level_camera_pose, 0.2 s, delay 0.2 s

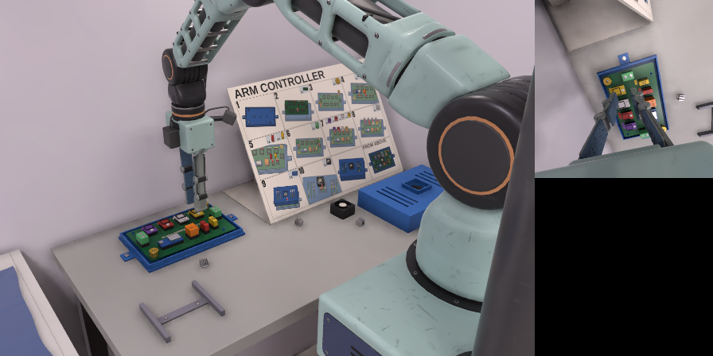R -156 530 967, 0 100 1, 57 1 -82, 29. Base. Camera 598, -1 45 89, 100 1 0
R461633492500600501557501418029 B500500500

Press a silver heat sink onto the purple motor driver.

R465630470500600501548501412027
